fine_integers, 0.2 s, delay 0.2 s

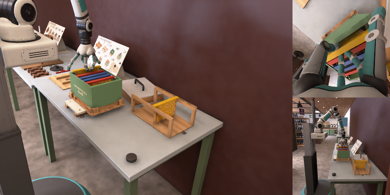R 442 191 208, 0 0 -100, 0 -100 0, 20, tips 0 -18 147, 102 -33 138, 10 14 147, -10 14 147, -102 -34 137. Base. Camera -189 -1037 718, 60 65 -46, 75 -65 6
44179,19116,20778,31395,-34,-7,1965,0,-1828,14707,10226,-3311,13822,1048,1438,14650,-1025,1407,14693,-10205,-3357,13740,0,0,0

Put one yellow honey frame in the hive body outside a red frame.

44214,19125,20576,31400,104,16,444,0,-1346,14488,10732,-3449,13363,1115,1148,14554,-1062,1008,14561,-10293,-3362,13742,-4,5,-2
